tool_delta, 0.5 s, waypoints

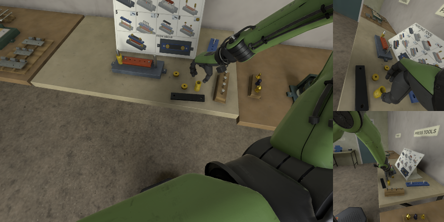R 142 492 464, 0 100 0, -69 0 73, 39, tips 15 20 124, 23 73 125, 7 74 125, -10 40 66. Base. Camera 577, 0 86 51, 100 0 0

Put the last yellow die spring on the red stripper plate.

R498498540500500499501t501500500m500500500r500500500 B500500500
